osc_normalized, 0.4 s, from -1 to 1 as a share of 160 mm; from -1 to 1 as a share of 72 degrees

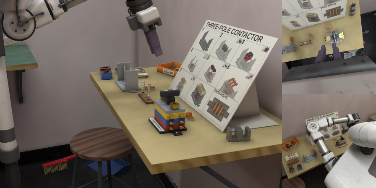R 458 -438 218, 33 -12 -94, -36 -93 -1, 22. Base. Camera -184 -1173 424, 59 74 -32, 78 -63 0

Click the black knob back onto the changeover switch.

done
